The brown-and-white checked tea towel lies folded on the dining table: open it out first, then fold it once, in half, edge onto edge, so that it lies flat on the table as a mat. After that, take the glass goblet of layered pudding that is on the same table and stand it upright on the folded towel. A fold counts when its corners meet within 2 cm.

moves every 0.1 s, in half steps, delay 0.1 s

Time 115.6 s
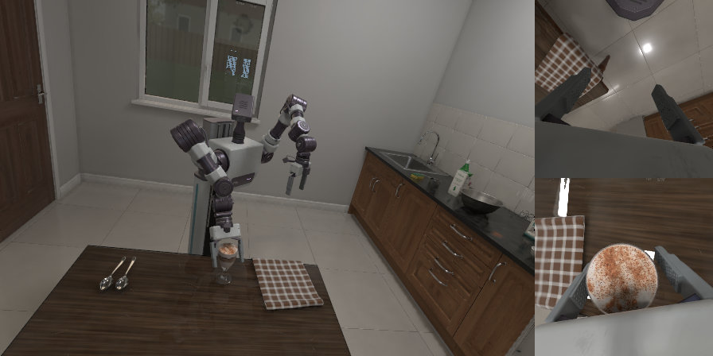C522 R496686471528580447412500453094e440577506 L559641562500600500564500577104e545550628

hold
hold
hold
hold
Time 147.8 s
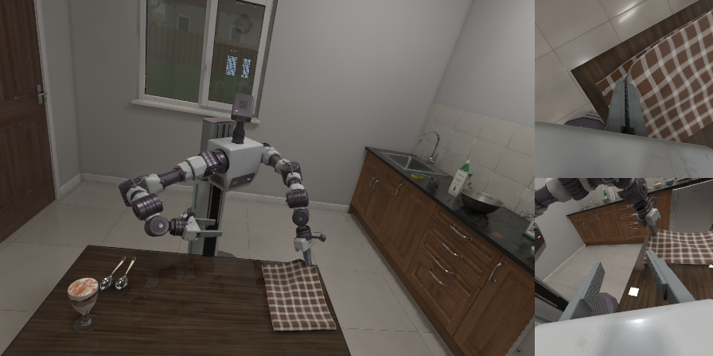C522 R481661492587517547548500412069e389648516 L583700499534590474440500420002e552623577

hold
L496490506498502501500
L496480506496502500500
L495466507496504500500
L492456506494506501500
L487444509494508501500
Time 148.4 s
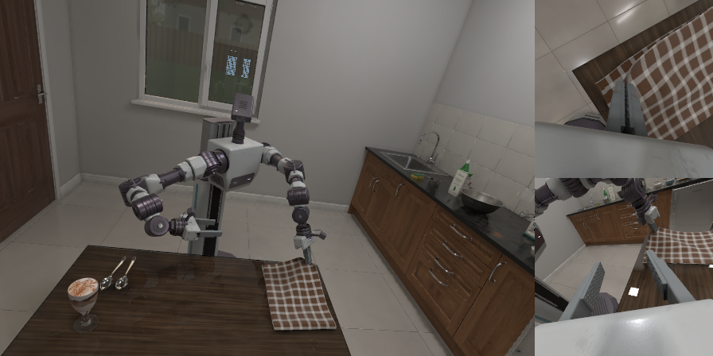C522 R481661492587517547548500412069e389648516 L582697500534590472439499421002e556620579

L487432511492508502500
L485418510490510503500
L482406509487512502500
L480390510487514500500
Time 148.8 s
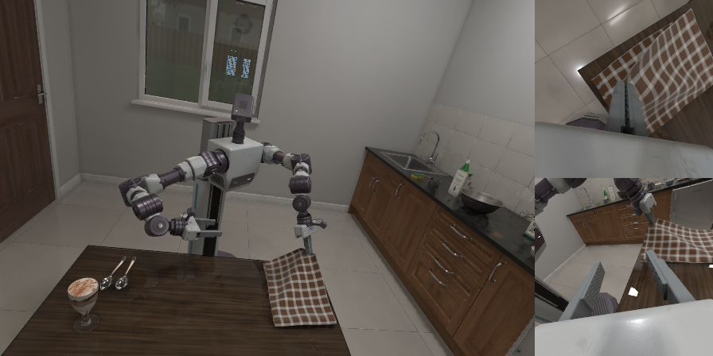C522 R481661492587517547548500412069e389648516 L580684501531589466434494425002e564611585

L479380511487514500500
L477368512484516499500
L475360513481516498500
L475354513478516496500
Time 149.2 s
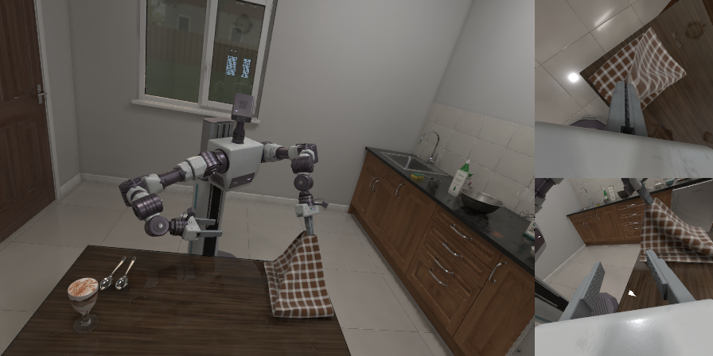C522 R481661492587517547548500412069e389648516 L575661502527584454427487433002e569598593

L477354512477516494500
L476352510475516490500
L477352512476514487500e492434547
L477352512475512486500e487438547
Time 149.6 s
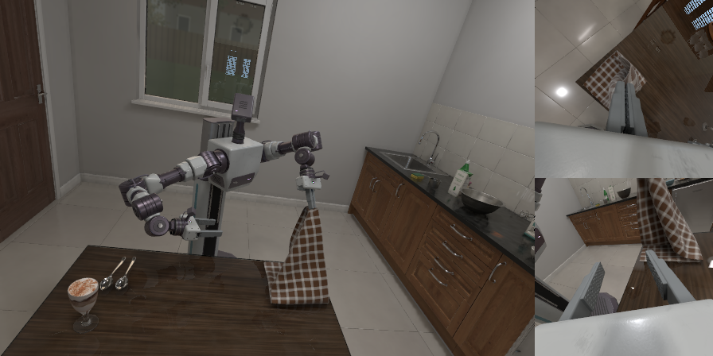C522 R481661492587517547548500412069e389648516 L571632504525575438420480444002e572585605

L476350510472512485500e485442546
L476348510471512483500
L477350512470512481500
L478348513470510479500
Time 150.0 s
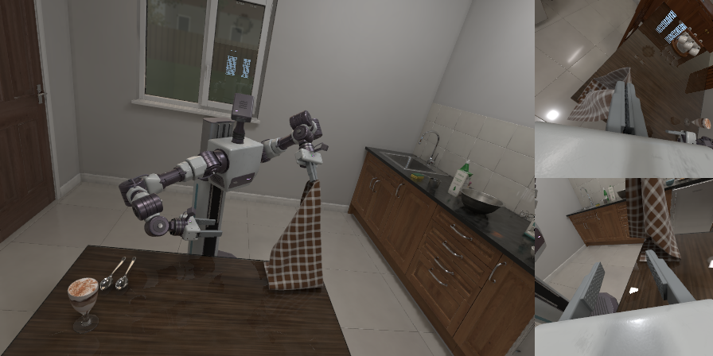C522 R481661492587517547548500412069e389648516 L566602506526560424413480454002e570572615

L478348513470510479500
L475346513470510479500
L471346514470510481500
L470350517472508480500
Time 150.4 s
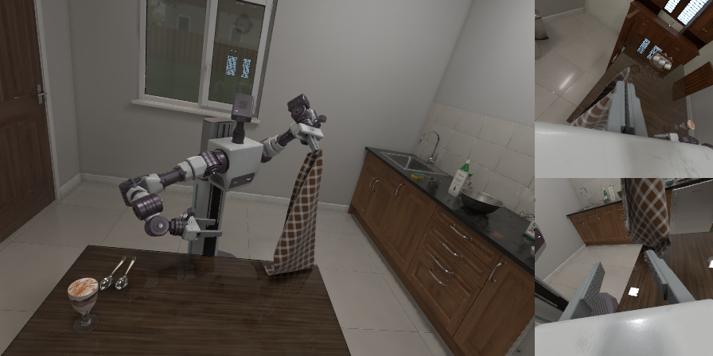C522 R481661492587517547548500412069e389648516 L561572508527539412408483465002e566564623

L470350517472508480500
L469350518473508482500
L467350519474508484500
L463352521474508484500
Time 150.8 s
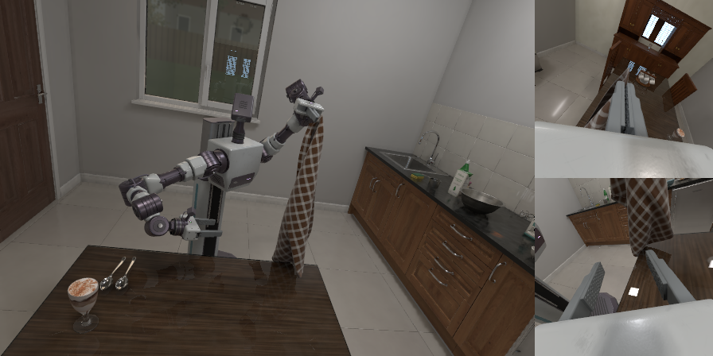C522 R481661492587517547548500412069e389648516 L556542511525519405404489473002e560557628

L461356524475506486500
L461364524478506487500
L461372524479506488500
L463386521481506489500
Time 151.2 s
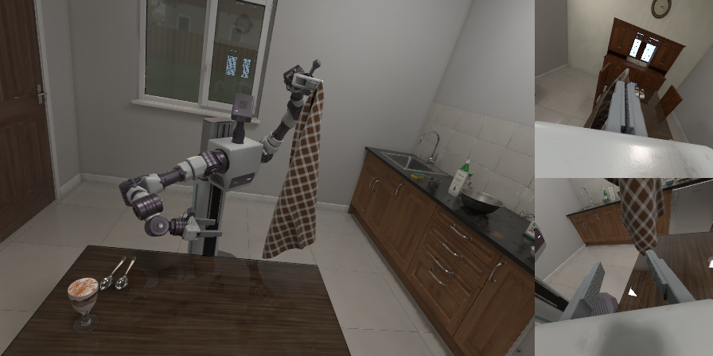C522 R481661492587517547548500412069e389648516 L548513515521501402402494479002e549551630

L468398521484506490500
L471412519485506492500
L473424518487506493500
L477438516489504496500
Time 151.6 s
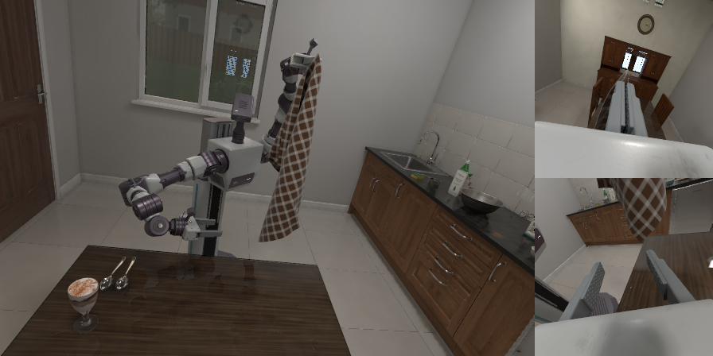C522 R481661492587517547548500412069e389648516 L542493518517489402401498483002e537548628

L480450514492502497500
L484464513495502498500e453502479
L487476511496502497500e470502486
L494486510497502499500e487502493
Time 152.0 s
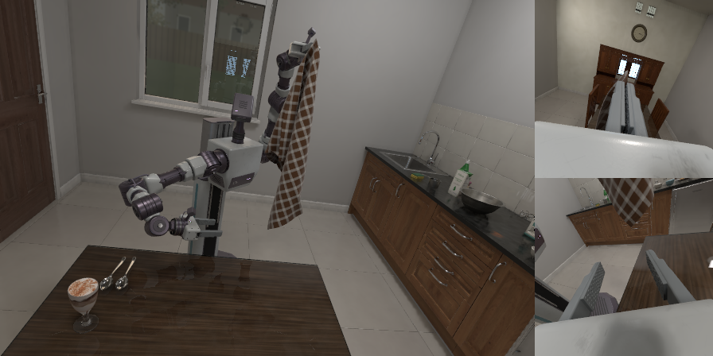C522 R481661492587517547548500412069e389648516 L537482520514483402401500486002e524547624

Le494504492
hold
hold
hold
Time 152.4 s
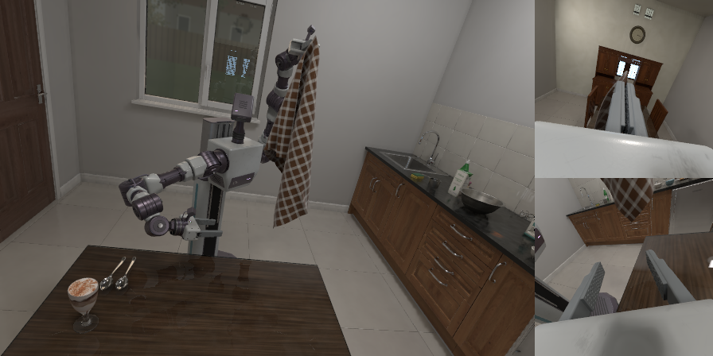C522 R481661492587517547548500412069e389648516 L537481521513482402401500486002e523547623

hold
hold
L501502506
hold
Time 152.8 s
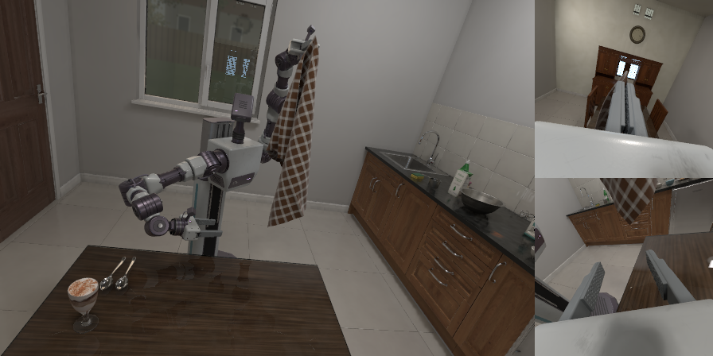C522 R481661492587517547548500412069e389648516 L537481521513482402401500486002e523547623

hold
hold
hold
hold
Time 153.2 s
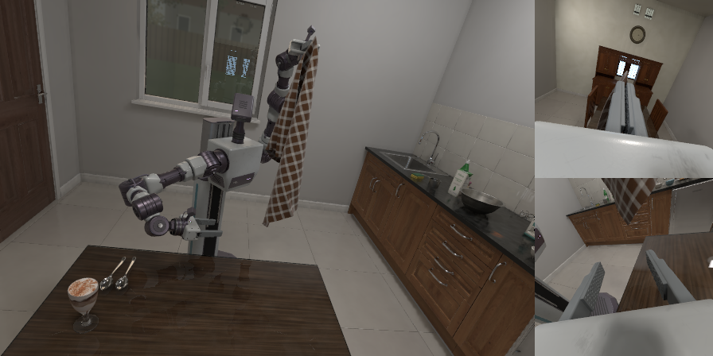C522 R481661492587517547548500412069e389648516 L537481521513482402401500486002e524547624

hold
hold
hold
hold
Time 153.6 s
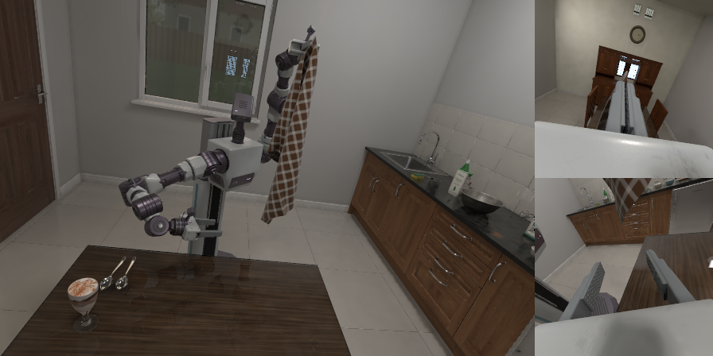C522 R481661492587517547548500412069e389648516 L537481521513482402401500486002e524547624

hold
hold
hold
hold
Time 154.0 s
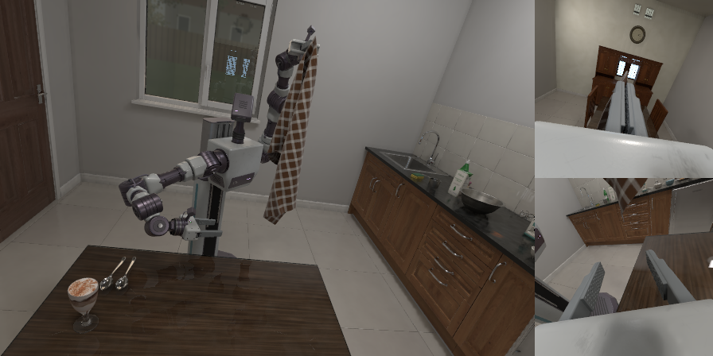C522 R481661492587517547548500412069e389648516 L537481521513482402401500486002e524547624

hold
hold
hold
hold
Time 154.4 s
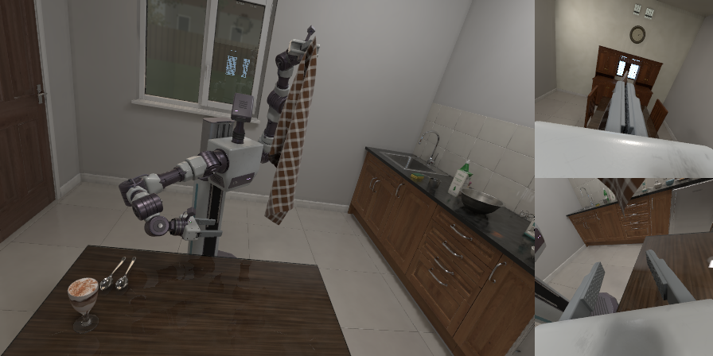C522 R481661492587517547548500412069e389648516 L537481521513482402401500486002e524547624

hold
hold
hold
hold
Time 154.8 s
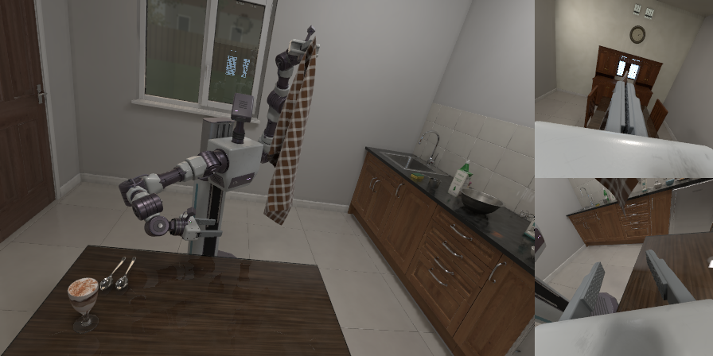C522 R481661492587517547548500412069e389648516 L537481521513482402401500486002e524547624

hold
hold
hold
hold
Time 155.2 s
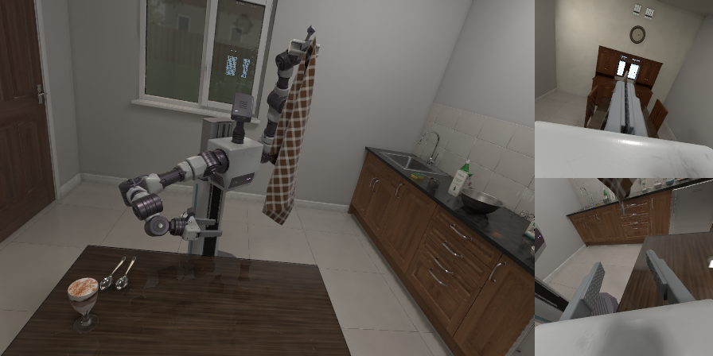C522 R481661492587517547548500412069e389648516 L537481521513482402401500486002e524547624

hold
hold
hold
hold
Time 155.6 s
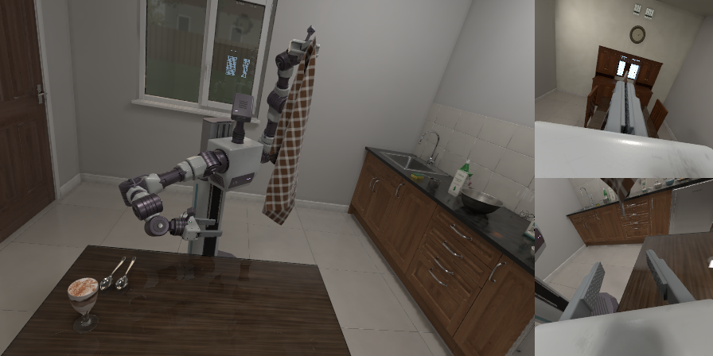C522 R481661492587517547548500412069e389648516 L537481521513482402401500486002e524547624

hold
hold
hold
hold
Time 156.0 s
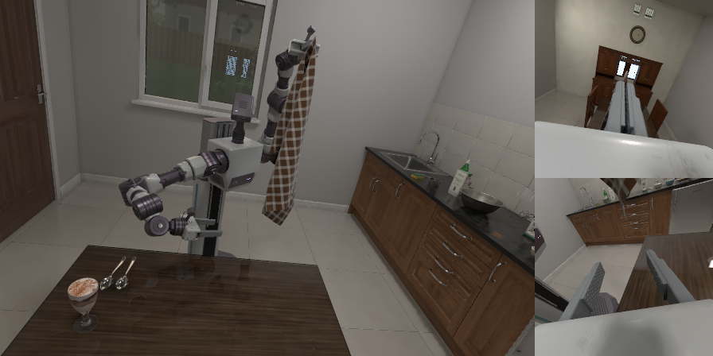C522 R481661492587517547548500412069e389648516 L537481521513482402401500486002e524547624

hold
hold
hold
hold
